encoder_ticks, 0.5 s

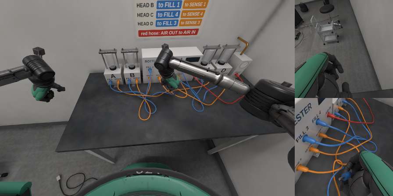R joints 72 29 -75 94 48 -105 156, 533 -104 943, 30 29 -91, 1 -95 -30, 0, tips 15 41 106, 19 49 108, 7 45 62, -10 44 55, -22 42 50. L joints 90 80 -98 113 52 -93 153, 451 458 968, 40 0 -91, 33 -93 14, 13, tips 17 -27 106, 17 -67 108, 6 -43 74, -10 -41 66, -21 -39 60. Torso joints 302. Base. Head 0 47. Camera 109 0 1351, 63 0 -78, 0 -100 0
2866,2376,1191,3123,2594,848,3817,0,15,41,106,19,49,108,7,45,62,-10,44,55,-22,42,50,3077,2964,939,3333,2641,986,3791,13,17,-27,106,17,-67,108,6,-43,74,-10,-41,66,-21,-39,60,302,0,0,2048,2049,2583

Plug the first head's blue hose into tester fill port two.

2839,2420,1148,3237,2537,796,3860,0,21,64,90,25,29,90,7,45,62,-10,44,56,-22,42,51,3077,2963,938,3332,2641,986,3791,13,17,-27,106,17,-67,108,6,-43,74,-10,-41,66,-21,-39,59,302,0,0,2048,2049,2583
